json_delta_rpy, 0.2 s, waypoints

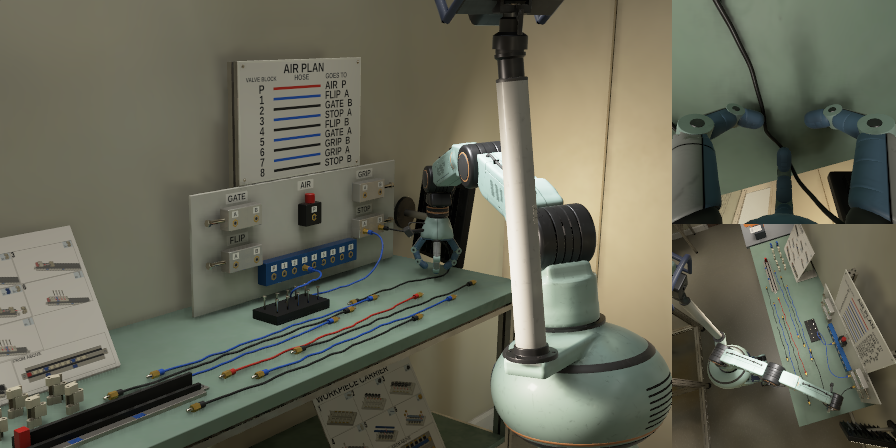R 531 -426 15, 0 1 -100, 57 -82 -1, 50, tips 0 -32 133, 29 16 134, -29 17 133. Base. Camera -790 1548 659, 63 -74 -21, -76 -65 1

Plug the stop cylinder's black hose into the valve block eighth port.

{"arm": {"position": {"x": 0.0, "y": 0.0, "z": 7.0}, "thumb": {"thumb_x": 0.0, "thumb_y": 0.1, "thumb_z": 0.0}, "index": {"index_x": 0.1, "index_y": 0.0, "index_z": -0.1}, "middle": {"middle_x": 0.0, "middle_y": 0.2, "middle_z": -0.1}}}
